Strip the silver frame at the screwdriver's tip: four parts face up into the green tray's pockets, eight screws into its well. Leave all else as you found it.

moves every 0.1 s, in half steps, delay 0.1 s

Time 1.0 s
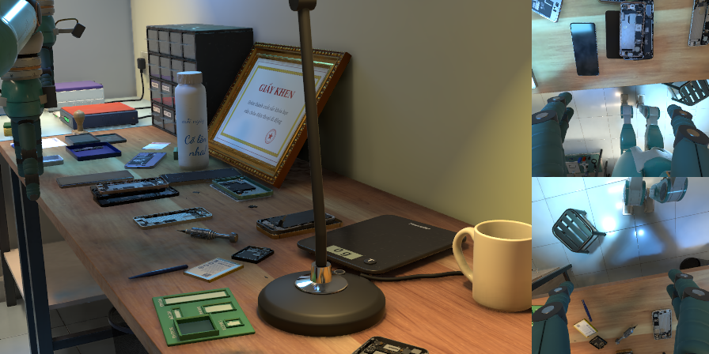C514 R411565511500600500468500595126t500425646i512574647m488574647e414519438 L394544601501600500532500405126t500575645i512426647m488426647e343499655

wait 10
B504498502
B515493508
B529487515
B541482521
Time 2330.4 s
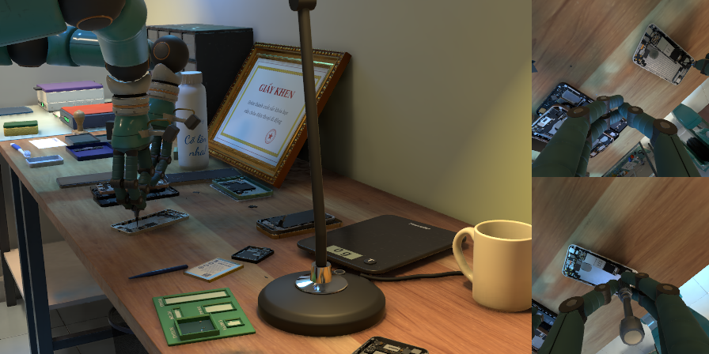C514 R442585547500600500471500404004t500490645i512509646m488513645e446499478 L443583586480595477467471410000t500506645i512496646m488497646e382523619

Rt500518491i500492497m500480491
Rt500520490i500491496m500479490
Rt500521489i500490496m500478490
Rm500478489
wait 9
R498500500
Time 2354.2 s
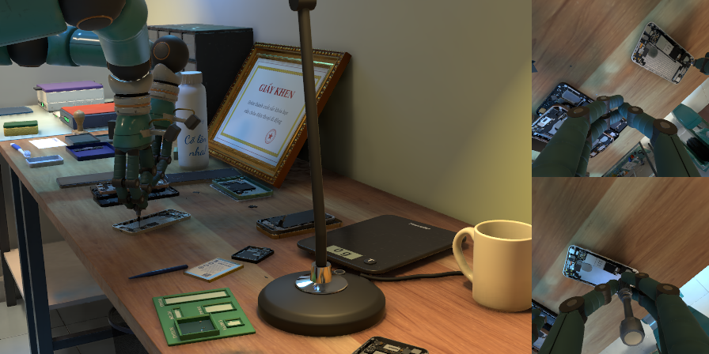C514 R443585547500600500469500405004t500490645i512509646m488513646e446499478 L443583586480595477467471410000t500506645i512496646m488497646e382523619

hold
R500504500t500516492i500493497m500480491
Rt500518491i500491497m500479490
Rt500521489i500490496m500477489
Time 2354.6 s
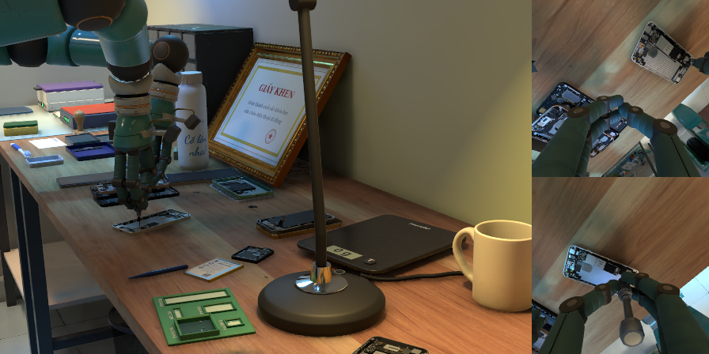C514 R443585547500600500469500405003t500490645i512509646m488513646e446499478 L442583586480595477467471410000t500506645i512496646m488497646e382523619

hold
hold
Rt500520489
hold
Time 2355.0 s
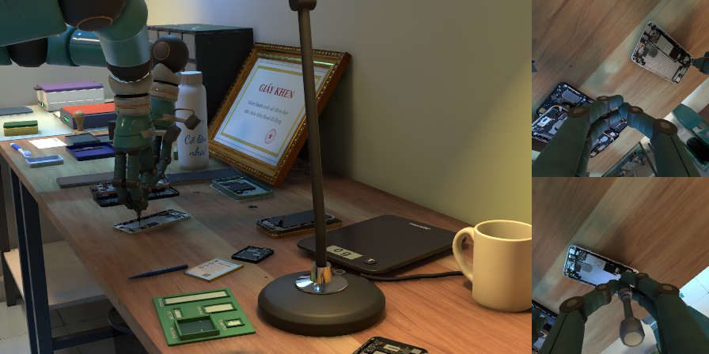C514 R443585547500600500469500405003t500491645i512509646m488513645e446499478 L442583586480595477467471410000t500506645i512496646m488497646e382523619

hold
hold
hold
hold
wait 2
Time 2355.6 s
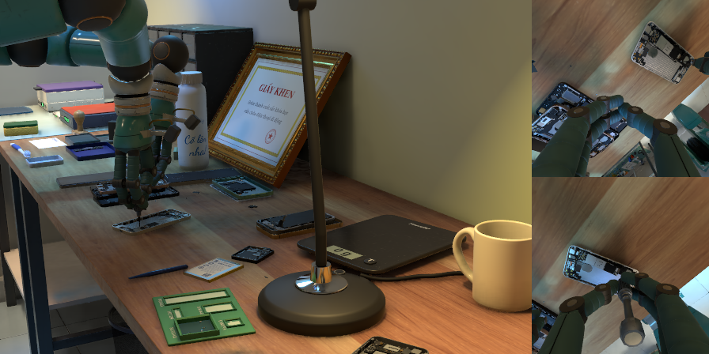C514 R443585547500600500469500405003t500491645i512509646m488513645e446499478 L442583586480595477467471410000t500506645i512496646m488497646e382523619

hold
R500500498
R500496498
R500496500
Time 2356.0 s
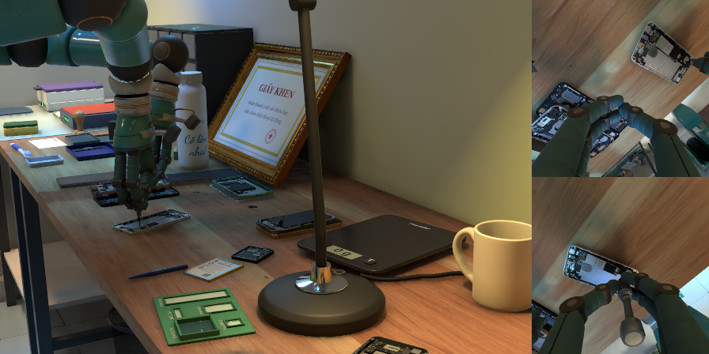C514 R443585547500600500469500405003t500491645i512509646m488513646e446499478 L443583586480595477467471410000t500506645i512496646m488497646e382523619

Rt500515493i500494498m500481492
Rt500514494i500495498m500482492
R500502500
R500504500t500514493
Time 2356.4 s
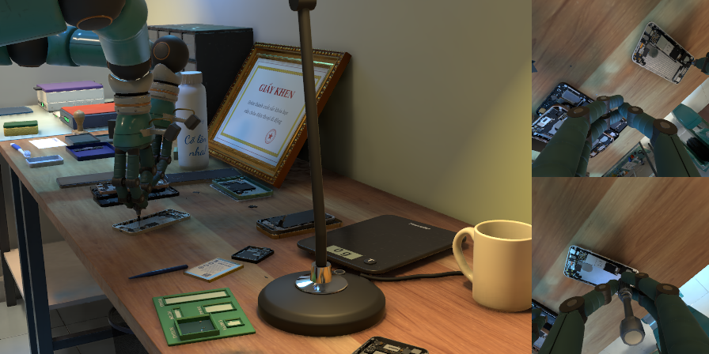C514 R443585547500600500469500405004t500490645i512509646m488513646e446499478 L443583586480595477467471410000t500506645i512496646m488497646e382523619

R500506500
R500504500
Rt500515492m500481491
R500506500t500518491i500492497m500480490
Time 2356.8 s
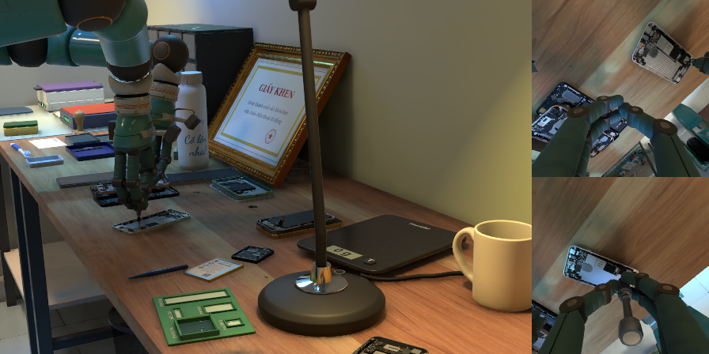C514 R443585547500600500469500405004t500490645i512509646m488513646e446499478 L442583586480595477467471410000t500506645i512496646m488497646e382523619

Rt500520490i500491496m500478490
Rt500521489i500490495m500478489
R500504498i500490496
hold
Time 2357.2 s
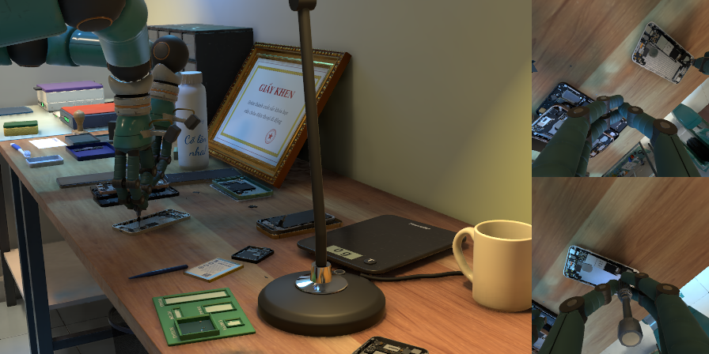C514 R443585547500600500469500405003t500491645i512509646m488513645e446499478 L442583586480595477467471410000t500506645i512496646m488497646e382523619

hold
hold
hold
hold
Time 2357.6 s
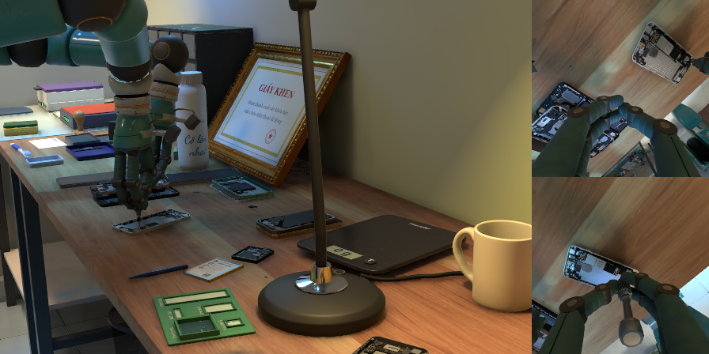C514 R443585547500600500469500405003t500491645i512509646m488513645e446499478 L442583586480595477467471410000t500506645i512496646m488497646e382523619

hold
hold
hold
hold
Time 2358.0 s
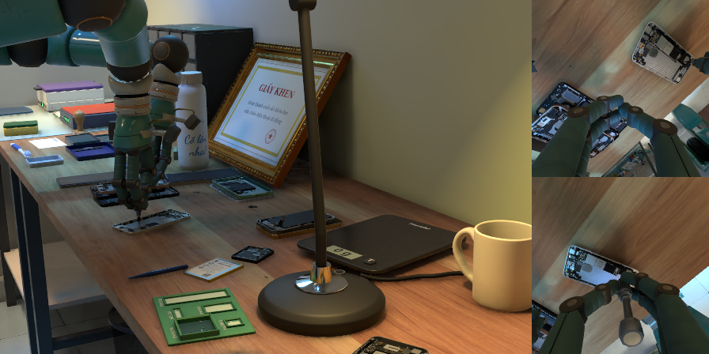C514 R443585547500600500469500405003t500491645i512509646m488513645e446499478 L442583586480595477467471410000t500506645i512496646m488497646e382523619

hold
R500500500
R500494500
hold
Rt500515493i500495498m500482492
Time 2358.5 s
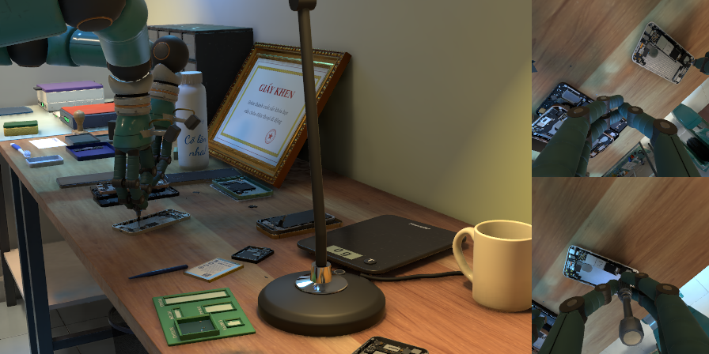C514 R443585547500600500469500405003t500491645i512509646m488513645e446499478 L443583586480595477467471410000t500506645i512496646m488497646e382523619

Rt500514493
R500504500
Ri500495498
R500504500
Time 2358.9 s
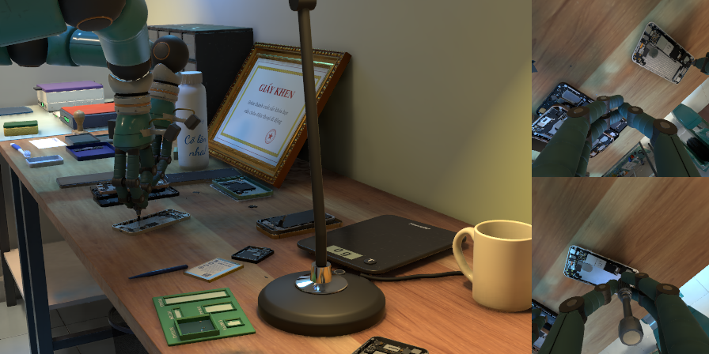C514 R443585547500600500469500405004t500490645i512509646m488513645e446499478 L443583586480595477467471410000t500506645i512496646m488497646e382523619

R500504500
hold
Rt500516493i500494498
R500504498t500518491i500493497m500480491
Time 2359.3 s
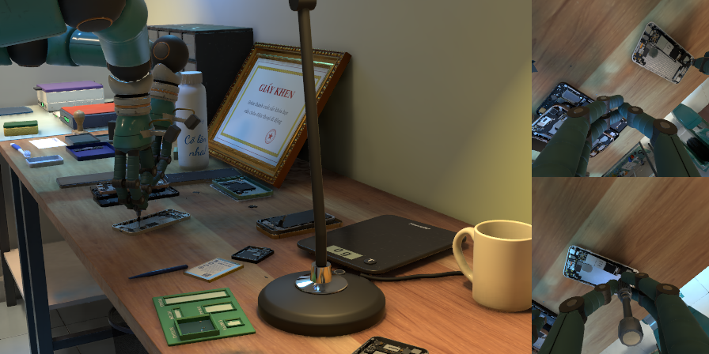C514 R443585547500600500469500405004t500490645i512509646m488513645e446499478 L442583586480595477467471410000t500506645i512496646m488497646e382523619

Rt500520490i500491496m500479490
Rt500521488i500490495m500478489
Rt500521489i500490496
hold
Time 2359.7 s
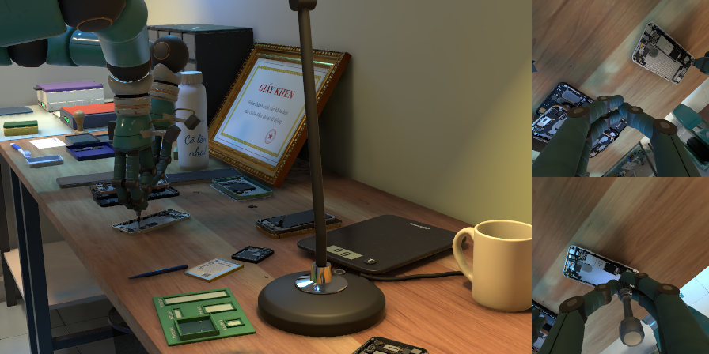C514 R443585547500600500469500405003t500491645i512509646m488513645e446499478 L442583586480595477467471410000t500506645i512496646m488497646e382523619

hold
hold
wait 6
R500502500
hold
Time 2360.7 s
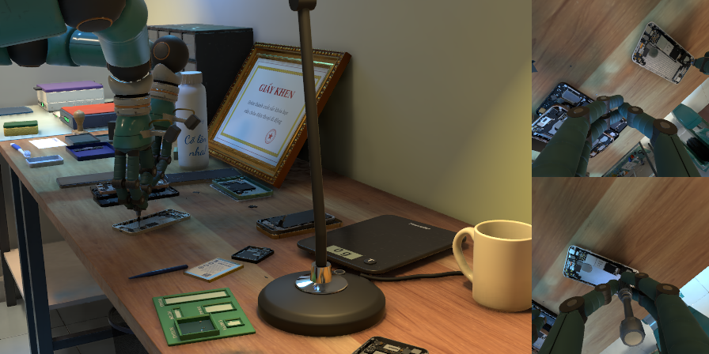C514 R443585547500600500469500405003t500491645i512509646m488513645e446499478 L442583586480595477467471410000t500506645i512496646m488497646e382523619

R500500500
R500498500
R500494500t500518491i500492497m500479491
R500492500t500514493i500495498m500483492
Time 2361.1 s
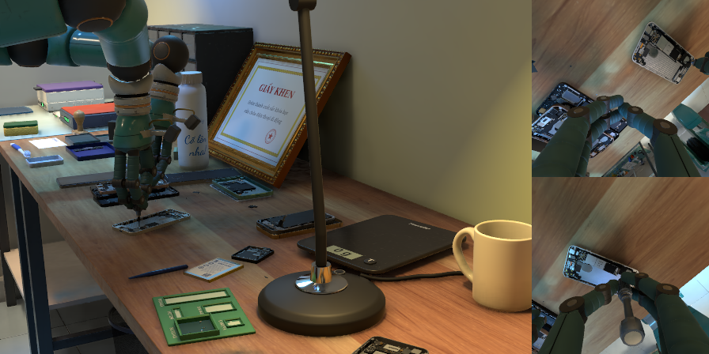C514 R443585547500600500469500405003t500491645i512509646m488513645e446499478 L443583586480595477467471410000t500506645i512496646m488497646e382523619

R500490500
R500490500500508500500
R500492498500542500500e498486498
R500498498500580500500e497486505
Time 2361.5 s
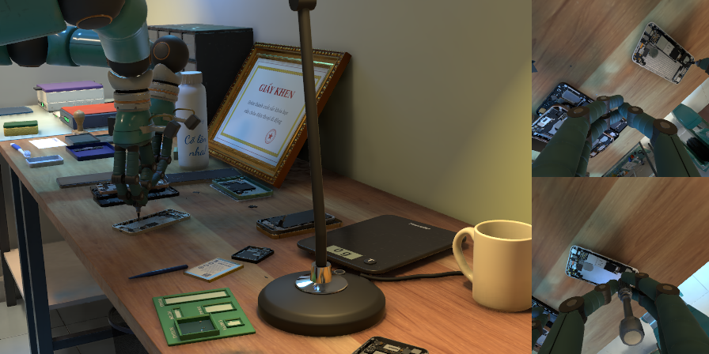C514 R443583547500600500467500406004t500490645i512509646m488513645e446498477 L443583586480595477467471410000t500506645i512496646m488497646e382523619

R500500498500598500500
R499500496500602500500t500517492i500493497m500481491
R499500496500602500500t500519490i500491496m500479490e500490500
R500500498500602500500t500521489i500490495m500478489
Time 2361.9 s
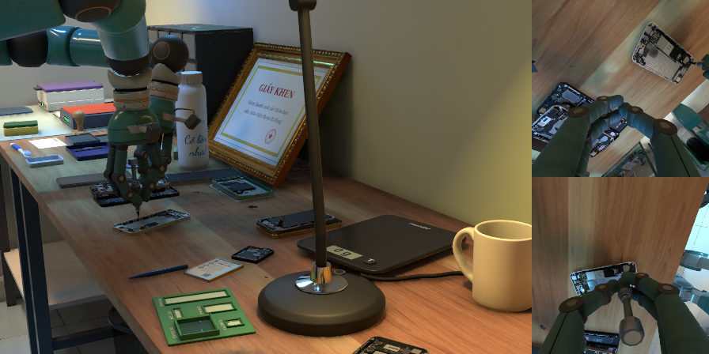C514 R443583547500600500416500445004t500490645i512509646m488513645e445496477 L443583586480595477467471410000t500506645i512496646m488497646e382523619

R498500498500602500500e498488502
R498500498500604500500i500490496e496484503 Le500498500
R496498499502604500500
R496502499500602500500e496488503
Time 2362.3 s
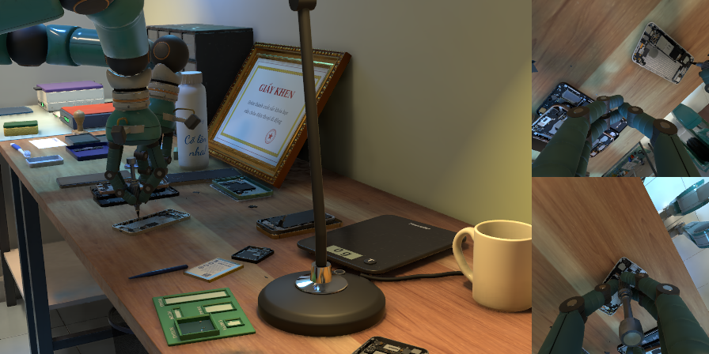C514 R443583546500600500404500528003t500491645i512509646m488513645e444493478 L443583586480595477467471410000t500506645i512496646m488497646e382523619

R498498500500602500500
R498500500500602500500e495486507
R498500500502602500500
R496498503502604500500e493484509
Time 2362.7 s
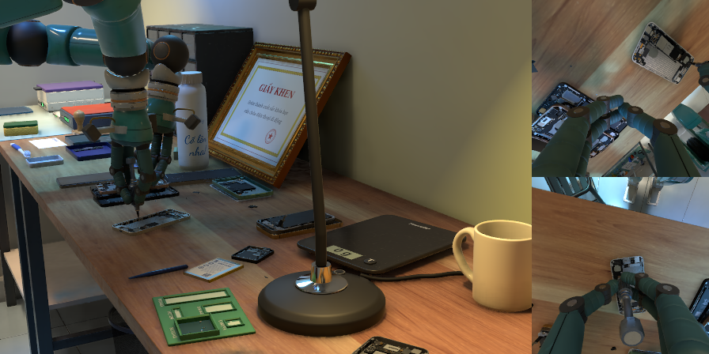C514 R442583546500600500448500586003t500491645i512509646m488513645e443490479 L443583586480595477467471410000t500506645i512496646m488497646e382523619

R496498503500604500500
R498500502500596500500
R500500500502560500500e496490503
R500500500500522500500
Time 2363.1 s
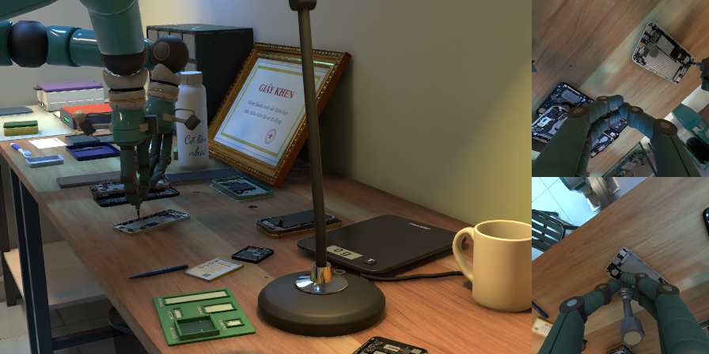C514 R441583546500600500517500599003t500491645i512509646m488513645e442488481 L442583586480595477467471410000t500506645i512496646m488497646e382523619

Rt500518491i500492497m500479491
R500502500500500500500t500514493i500495498m500483492
hold
R500500500
